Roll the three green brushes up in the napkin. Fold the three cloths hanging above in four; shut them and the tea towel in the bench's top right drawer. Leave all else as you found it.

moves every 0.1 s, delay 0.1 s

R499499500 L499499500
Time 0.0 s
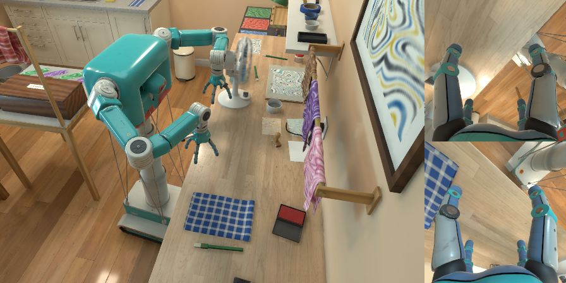C543 R478738494500600500530501595126t500427623i572500623m500572623r428500623e426692445 L496728588500600500469500405126t500573623i573500623m500427623r427500623e498681660

R493497493500505499500
R483495482499512498500
R476493474499517498500
R474493472499518498500
R475493473499518498500
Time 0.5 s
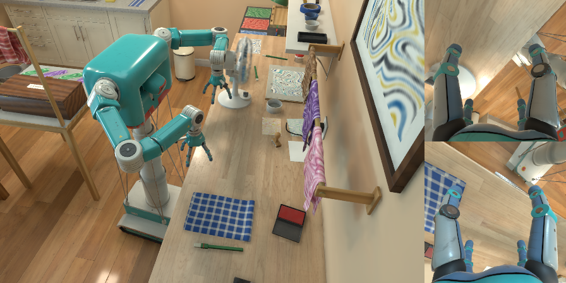C543 R471736486502600498547501588126t500427623i572500623m500572623r428500623e419691440 L496728588500600500469500405126t500573623i573500623m500427623r427500623e498681660

R476493473499518497500
R476493472500518497500
R475493472500518498500
R475493473499518498500
R475493473499518498500
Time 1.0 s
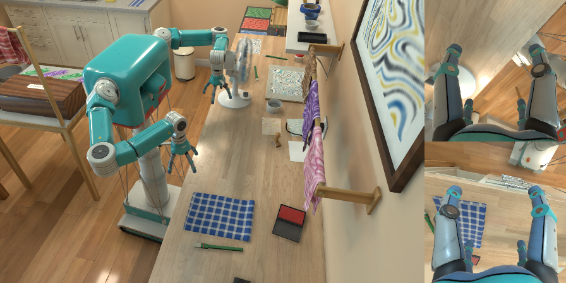C543 R458733471506600496574498567126t500427623i572500623m500572623r428500623e399685431 L496728588500600500469500405126t500573623i573500623m500427623r427500623e498681660

R475494473499518498500
R475494472499518498500
R475493472499518497500
R476493473499518497500
R476493473499518498500
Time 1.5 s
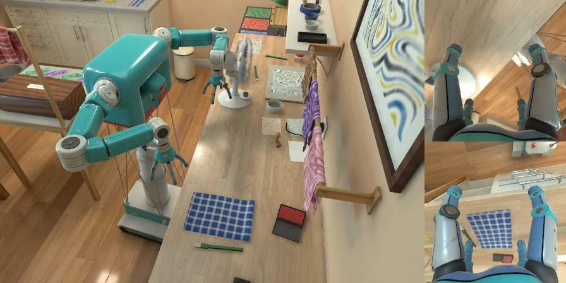C543 R445730456509599491592495539126t500427623i572500623m500572623r428500623e379674428 L496728588500600500469500405126t500573623i573500623m500427623r427500623e498682660

R476493473499518498500
R475493473499518498500
R475493473499518497500
R475493472499518497500
R476493473499518498500
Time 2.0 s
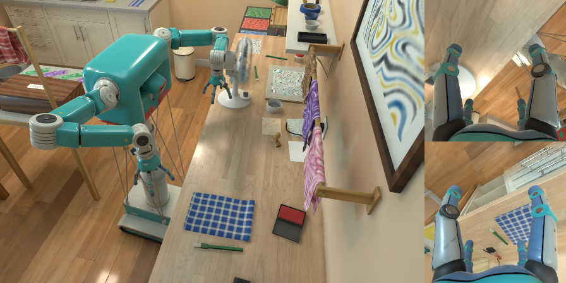C543 R432727442510599486599491506126t500427623i572500623m500572623r428500623e361655433 L496728588500600500469500405126t500573623i573500623m500427623r427500623e498681660

R476493472499518498500
R475494472499518498500
R475494472499518497500e487477518
R475493473499518497500
R481494480500513498500
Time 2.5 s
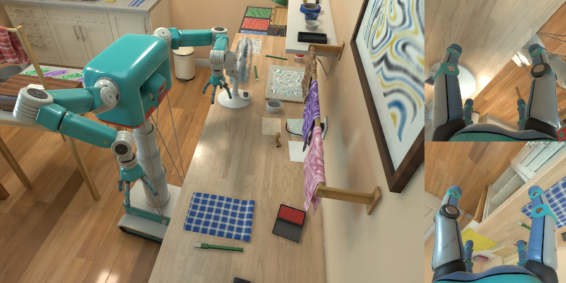C543 R420725427509598482595486473126t500427623i572500623m500572623r428500623e353638443 L496728588500600500469500405126t500573623i573500623m500427623r427500623e498682660

R491497491500506500500
hold
hold
hold
hold
hold
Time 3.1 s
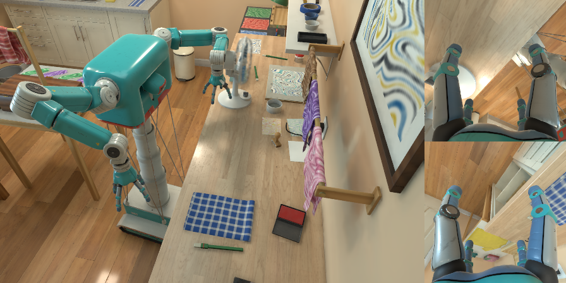C543 R416724423508598481592486465126t500427623i572500623m500572623r428500623e351635446 L496728588500600500469500405126t500573623i573500623m500427623r427500623e498682660

R499498501
hold
hold
R499499500500499500500
R499502501500493501500
R500506501500486501500
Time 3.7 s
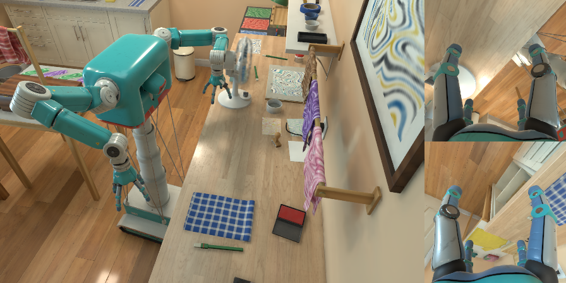C543 R416723423508598481593486466126t500427623i572500623m500572623r428500623e351635446 L496728588500600500469500405126t500573623i573500623m500427623r427500623e498682660

R500508502501483502500
R499507502501483502500
R499507501500483502500
R499507501500483502500
R500507502500483502500
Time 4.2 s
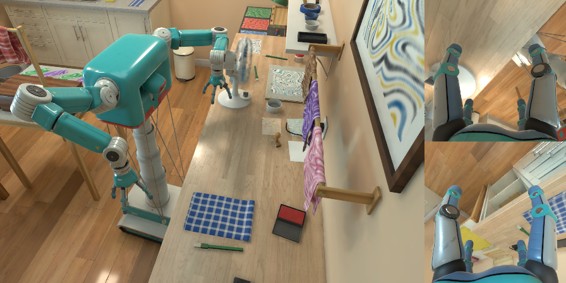C543 R416728424510598484599489494126t500427623i572500623m500572623r428500623e351637445 L496728588500600500469500405126t500573623i573500623m500427623r427500623e498682660

R500507502500482502500
R500508501500482502500
R499508501500483502500
R499507502500483502500
R500507502500483502500
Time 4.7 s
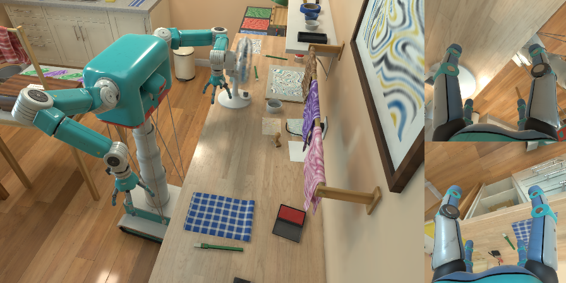C543 R416732424511599488596493526126t500427623i572500623m500572623r428500623e352639443 L496728588500600500469500405126t500573623i573500623m500427623r427500623e498682660

R500507502501483502500
R500507501501483502500
R500507501500483502500
R499507502500483502500
R499507502500483502500
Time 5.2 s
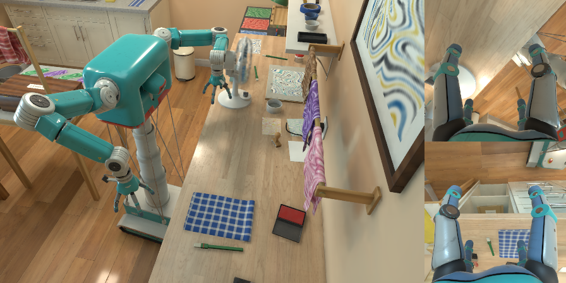C543 R417737425510599492583496555126t500427623i572500623m500572623r428500623e353642441 L496728588500600500469500405126t500573623i573500623m500427623r427500623e498682660

R500508502500483502500
R500508502500483503500
R499507501500483503500
R500507501500483502500
R500507501500483502500
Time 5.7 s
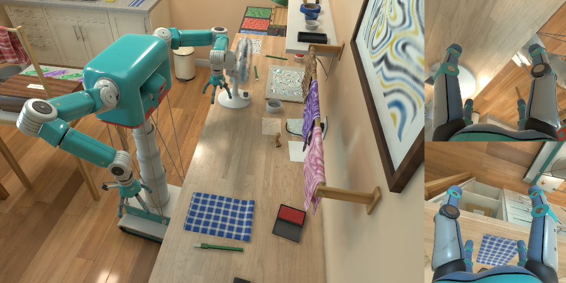C543 R417741426507600496562499579126t500427623i572500623m500572623r428500623e355646438 L496728588500600500469500405126t500573623i573500623m500427623r427500623e498682660

R500507502501483502500
R500507502501482502500
R499507502500482502500
R499507502500483502500
R500507502500483502500
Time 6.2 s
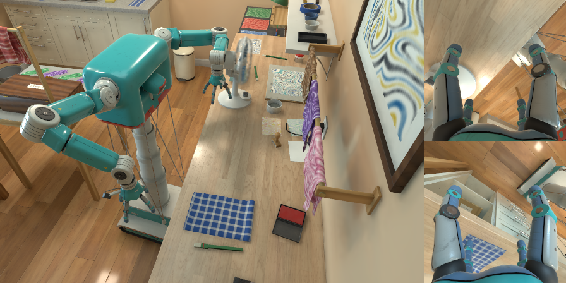C543 R417746427504600499533500594126t500427623i572500623m500572623r428500623e357650436 L496728588500600500469500405126t500573623i573500623m500427623r427500623e498682660

R500508501500483502500
R500508501500483502500
R500507502500484502500
R500503502500490501500
hold
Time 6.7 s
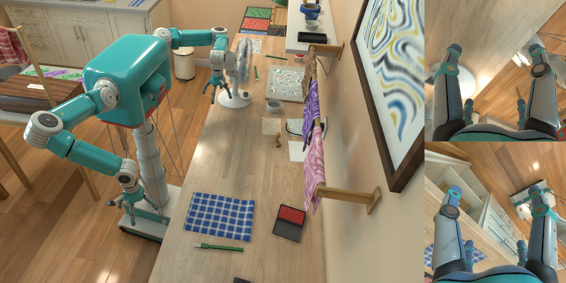C543 R417751428501600500502500600126t500427623i572500623m500572623r428500623e358655434 L496728588500600500469500405126t500573623i573500623m500427623r427500623e498682660

hold
R508494511500502500500 L498492494500497500500
R516489522500504500500 L496485488500494500500
R520487527500505500500 L495482485500493500500
R520487527500504500500 L496483485500492500500
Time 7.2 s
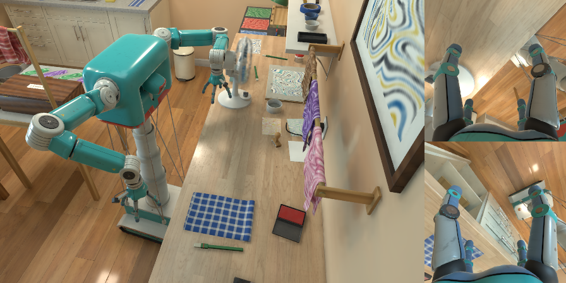C543 R420749433500600500502500600126t500427623i572500623m500572623r428500623e360657433 L495725586500600500473500404126t500573623i573500623m500427623r427500623e499680658

R521487528501504500500 L496483485500492500500
R520487527500505500500 L495483486500493500500
R520487527500505500500 L495482485500493500500e503484485
R520487527500504500500 L495482485500493500500
R520487527501504500500 L496483485500492500500e501480484
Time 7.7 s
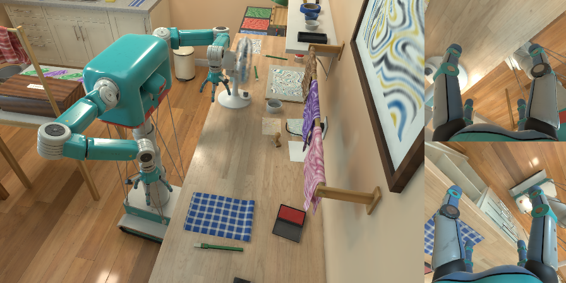C543 R431742447500600500510501599126t500427623i572500623m500572623r428500623e366664430 L493717578500600500486500401126t500573623i573500623m500427623r427500623e501675649

R519487527501505500500 L496483485500492500500e501485486
R519487528500505500500 L496482485500493500500e500487484
R520488527500504500500e529514498 L495483486499493500500e500491486
R520488527500504500500 L495483486500493500500e499489484
R520486527500504499500 L496482485500493499500e498482484
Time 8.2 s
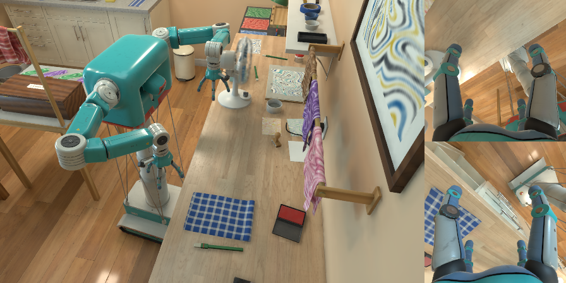C543 R442736461500600500518500598126t500427623i572500623m500572623r428500623e379673428 L491708570499600500500500400126t500573623i573500623m500427623r427500623e502667640

R519488528501504500500 L495483485500493500500e497479486
R519487527500505500500 L495482485499492500500e497482488
R519488527500505500500 L495483486500492500500e497487486
R520487527500504500500 L495483486500493500500
R520487527500504500500 L495483485500493500500
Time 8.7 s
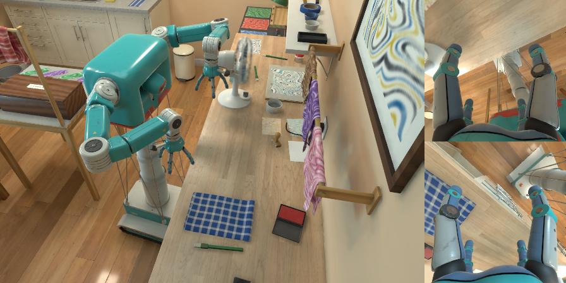C543 R453730476500600500526500596126t500427623i572500623m500572623r428500623e398679430 L489699561500600500514500401126t500573623i573500623m500427623r427500623e500658632

R517488525500504500500 L496484486500493500500
R510492516 L497489492
R503496506
hold
hold
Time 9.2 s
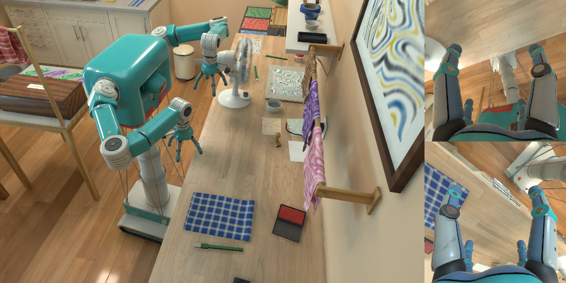C543 R461726485500600500531501595126t500427623i572500623m500572623r428500623e411680434 L488694556500600500523500403126t500573623i573500623m500427623r427500623e499654626

R499499500
hold
L499498500
hold
hold
L499498501
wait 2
B500500498
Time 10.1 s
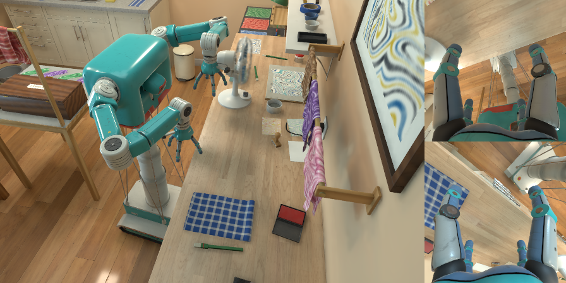C543 R461726485500600500531500595126t500427623i572500623m500572623r428500623e411680434 L488693556500600500523500403126t500573623i573500623m500427623r427500623e499654626

B500500494
B500500486
B500500478
B500499471
R498499500 L498499500 B500498465
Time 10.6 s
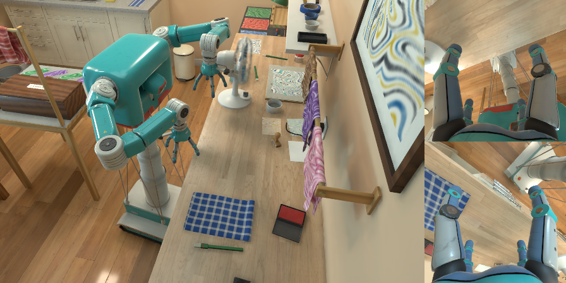C543 R457726483500600500535500594126t500427623i572500623m500572623r428500623e406680434 L487693553500600500519500402126t500573623i573500623m500427623r427500623e500654623

L499499499 B500497459
B500496453
R499499499500501500500 B500494447
B500493442
B500491439
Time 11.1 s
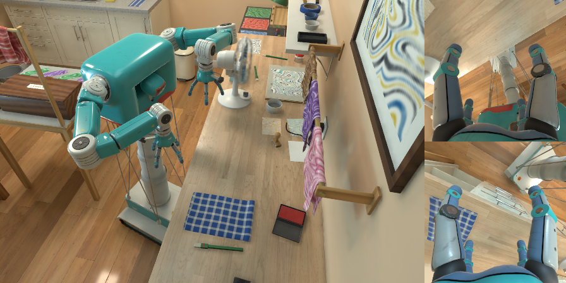C543 R441726475500600500552500586126t500427623i572500623m500572623r428500623e384680435 L483693538500600500502500400126t500573623i573500623m500427623r427500623e507654607

B501488434
B501486428
L499499499 B502484426
B503482422
R499498500 B504479421
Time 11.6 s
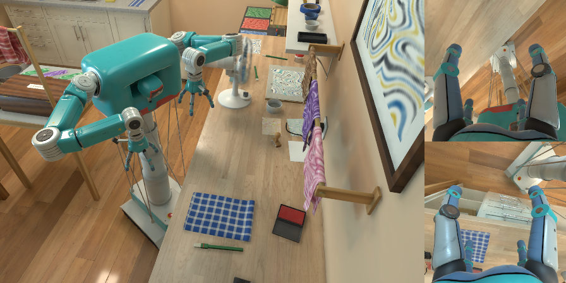C543 R414726469500600500572500569126t500427623i572500623m500572623r428500623e350680445 L471693518500600500475500403126t500573623i573500623m500427623r427500623e513654580

B504476427
B504474428
B503471427
L499499501 B503468427
B502465431
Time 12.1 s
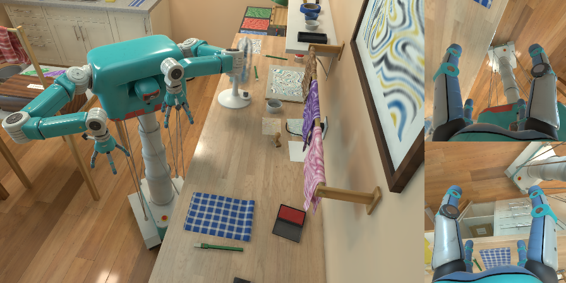C543 R382726468500600500590500543126t500427623i572500623m500572623r428500623e314680466 L452693498500600500446500416126t500573623i573500623m500427623r427500623e511654542

B502462434
B502459437
B502456441
B501454445
B501451450
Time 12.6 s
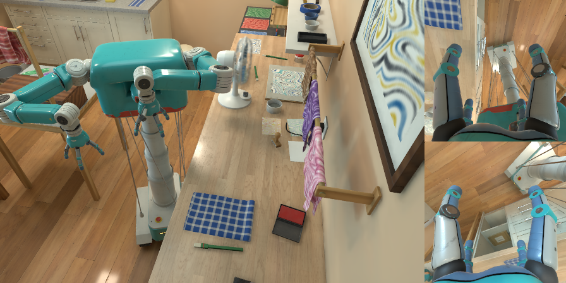C543 R353726477500600500599500513126t500427623i572500623m500572623r428500623e287680496 L429693483500600500423500436126t500573623i573500623m500427623r427500623e498654507

R500499501 B501449454
B500446459
B499444464
R500499500 B499442469
B499440476
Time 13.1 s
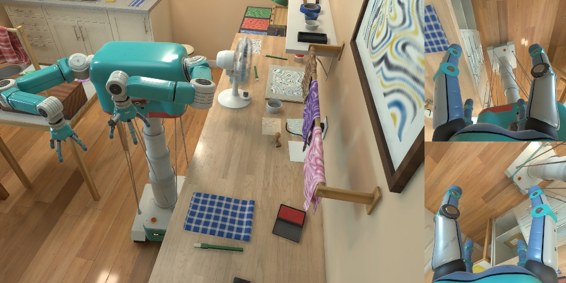C543 R334726488500600500599500490126t500427623i572500623m500572623r428500623e274680523 L409693476500600500410500456126t500573623i573500623m500427623r427500623e482654483

B498438481
B497437488
B497435494
B496435492
B496435492
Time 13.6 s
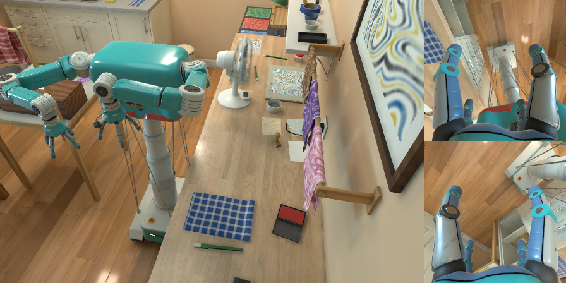C543 R327726492500600500598500480126t500427623i572500623m500572623r428500623e270680535 L401694474500600500406500465126t500573623i573500623m500427623r427500623e472654473

hold
B504435484
B520435486
B538435509
B548438522
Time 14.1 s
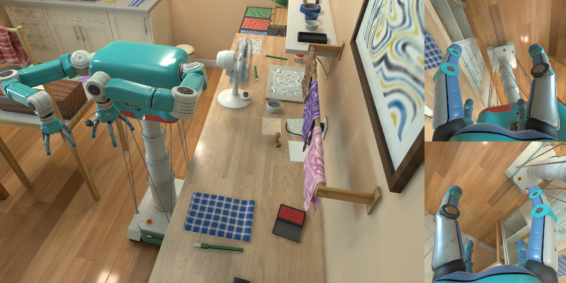C543 R321725493500600499597500475126t500427623i572500623m500572623r428500623e267680539 L394693471500600499405500470126t500573623i573500623m500427623r427500623e466654466

R503499494501499500500 L504501493 B551439523
R502498501 B549440524
R500497506499500500500 L500496508499500500500 B542440524
B529441524
B515441524
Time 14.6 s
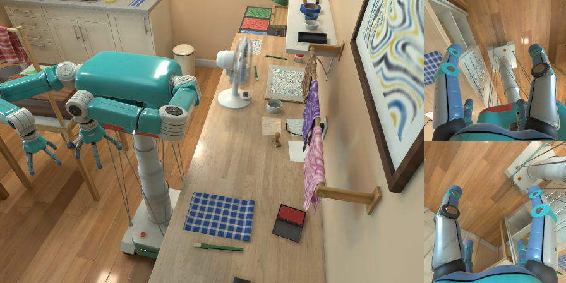C543 R316726467500600500597500476126t500427623i572500623m500572623r428500623e262680515 L388693446500600500405500470126t500573623i573500623m500427623r427500623e460654442

hold
hold
hold
L498500499
R498500500
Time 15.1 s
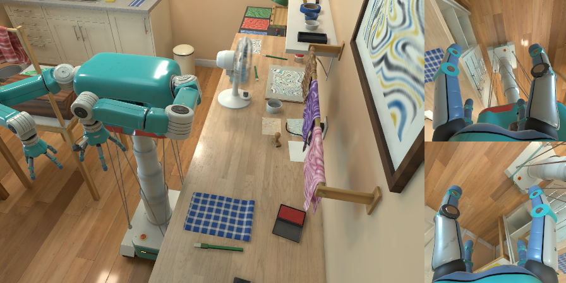C543 R319726463500600500598500480126t500427623i572500623m500572623r428500623e262680505 L392693444500600500406500465126t500573623i573500623m500427623r427500623e464654442

hold
hold
hold
hold
B500500497
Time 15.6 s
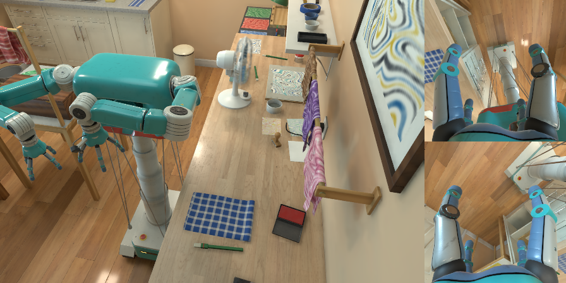C543 R319726462500600500598500481126t500427623i572500623m500572623r428500623e262680506 L392693444500600500406500465126t500573623i573500623m500427623r427500623e463654442

R499498502 Li504500498r496500498
R498499502 L498499501i512500494r488500494
R500499502 L499499500500500500500i515500492r485500492
Li513500492r487500492
R502498501 L502498502i511500492r489500492
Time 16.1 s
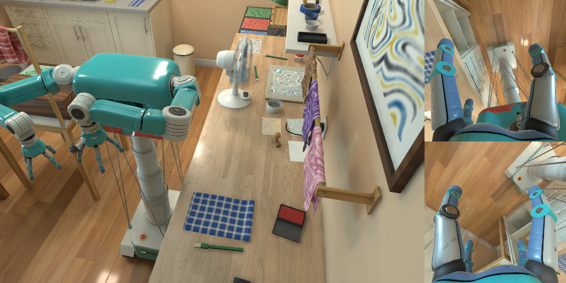C543 R318726463500600500598500480126t500427623i572500623m500572623r428500623e261680507 L391694444500600500406500465126t500573623i585500617m500427623r415500617e462654442

R502499499 Li510500492r490500492
L501499500i507500495r493500495
Li504500497r496500497
L504500500500499500500t500495500m500505500
L516506495500495500500t500488500m500512500
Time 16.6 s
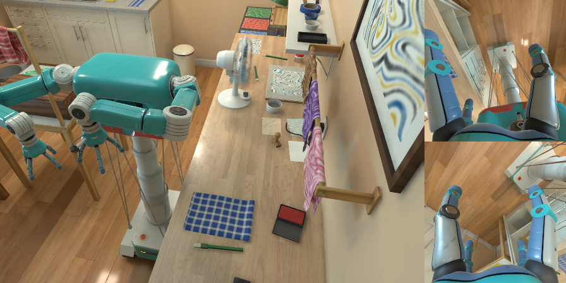C543 R318726462500600500598500480126t500427623i572500623m500572623r428500623e262680506 L392693444500600500406500466126t500572623i596500609m500427623r404500609e463654441

L528513489500490500500t500488500m500512500
L533516486500488500500t500490500m500511500
L534516485500488500500t500494500m500511500
L533516486500489500500t500495500m500511500
L533516486500489500500t500495500m500511500
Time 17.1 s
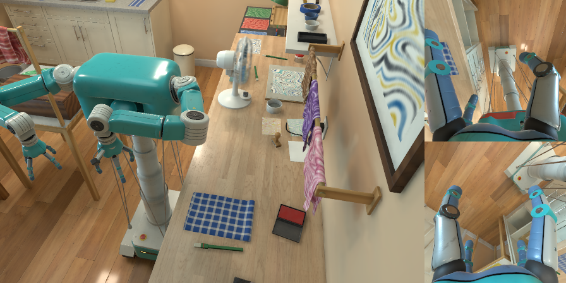C543 R318726462500600500598500480126t500427623i572500623m500572623r428500623e262680506 L407701437500600500414500449098t500557624i596500609m500446624r404500609e476658441

L534516486500489500500t500494500m500511499
L534515486500488500500t500493499m500511495
L533515486500488500500t500492500m500512492
L533516486499489499500t500492499m500513489
L534516486499489499500t500492497m500512492
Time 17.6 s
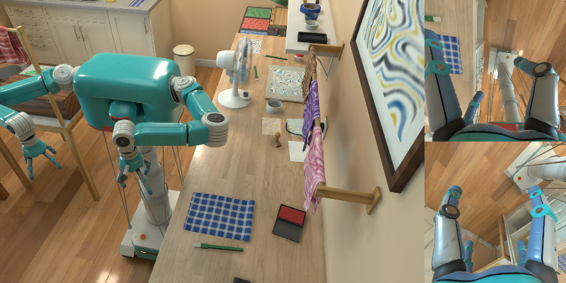C543 R318726462500600500598500480126t500427623i572500623m500572623r428500623e262680506 L424710429500600500427500432069t500546623i596500609m500464617r404500609e494663445

L533516486500488500500t500491494m500511496
L533515486500488500500t500490491m500510498
L534515485500489500500t500488491m500506499
L534515485500489500500t500490494m500505500
L533516486500489500500t500493497
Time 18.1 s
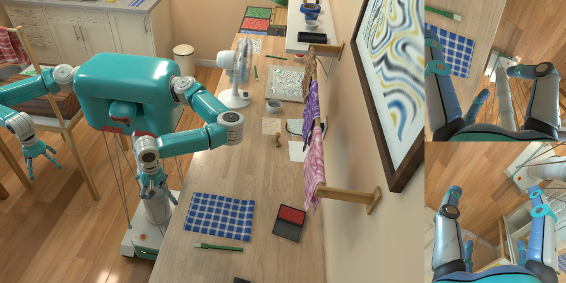C543 R318726462500600500598500480126t500427623i572500623m500572623r428500623e262680506 L442719421500600500443500418038t500530613i596500609m500478611r404500609e507667451

L533516486500488500500t500495499m500503500
L534516486499488500500t500495500
L533515486499489500500t500495500m500501500
L533515486500489500500t500497499m500503498
L533516486500489500500t500495497i498500502m500508495r502500502
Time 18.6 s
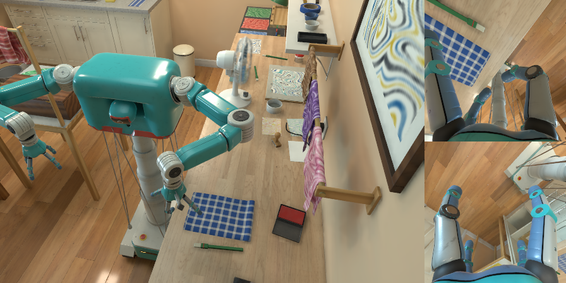C543 R318726462500600500598500480126t500427623i572500623m500572623r428500623e262680506 L460729413500600500462500408026t500521611i596500609m500481611r404500609e517670458

L534516486500489500500t500499499i499500500m500502499r501500500
L533515486500488500500t500497499i498500501m500505498r502500501
L531515487499488500500t500500502i501500499m500495503r499500499
L529515488499489500500i502500498r498500498
L526515489500490500500i502500498r498500498e502502503
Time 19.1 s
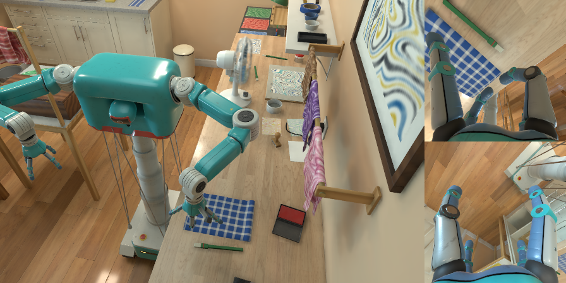C543 R318726462500600500598500480126t500427623i572500623m500572623r428500623e262680506 L478738405500600500482500402020t500518610i593500612m500485610r407500612e522673462

L521516491500494499500i503500497m500498501r497500497
L518516492
L515517494i506500495r494500495
L512516495
L510516496i503500497r497500497
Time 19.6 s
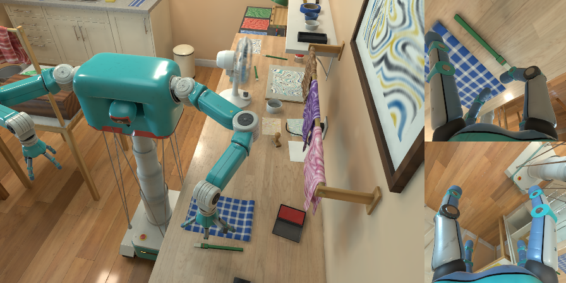C543 R318726462500600500598500480126t500427623i572500623m500572623r428500623e262680506 L488747401501600500490500401024t500519611i594500611m500482611r406500611e522676463

L510515497
L510516497i501500499r499500499
L510516496i502500498r498500498
L510516496i502500498r498500498
L509514497i503500497r497500497
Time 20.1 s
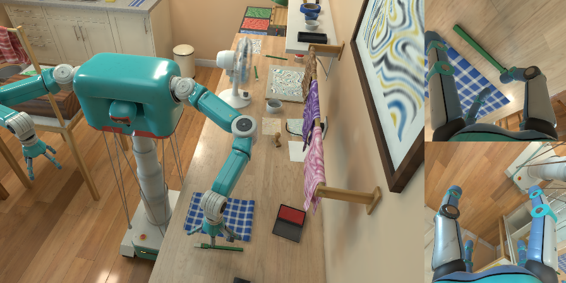C543 R318726462500600500598500480126t500427623i572500623m500572623r428500623e262680506 L493757398501600500489500401024t500519611i594500611m500482611r406500611e521681462

L505508499i502500498r498500498
hold
hold
Li502500498r498500498
hold
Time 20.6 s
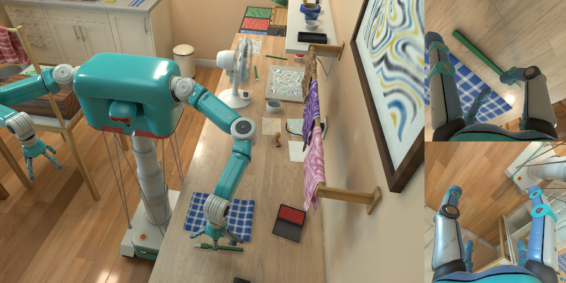C543 R318726463500600500598500480126t500427623i572500623m500572623r428500623e262680506 L495760398501600500489500401024t500519611i593500612m500482611r407500612e521683462

Lt500501500
Lt500508506i502500498m500492506r498500498
Lt500524513m500475514
Lt500540513i504500496m500458513r496500496
Lt500540506m500459506
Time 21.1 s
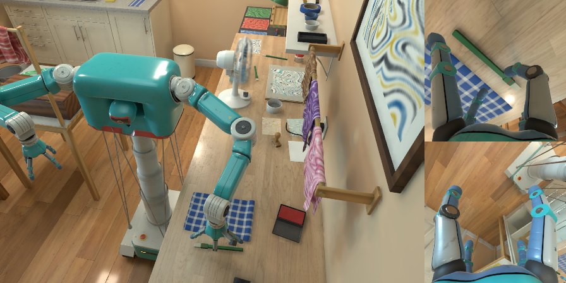C543 R318726462500600500598500480126t500427623i572500623m500572623r428500623e262680506 L495760398501600500489500401055t500535622i591500613m500467622r409500613e521683462

Lt500529499m500469498
Lt500516497m500483497
hold
hold
Lt500495500m500505500
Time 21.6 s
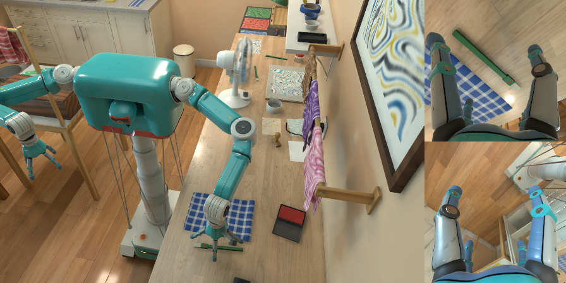C543 R318726462500600500598500480126t500427623i572500623m500572623r428500623e262680506 L495760398501600500489500401126t500572623i592500612m500427623r408500612e521683462

L500500500t500487500m500512500
L500501500t500488500m500511500
L500501501t500491499m500510499
L501501501t500494499m500510499
L500501501t500495500m500511500
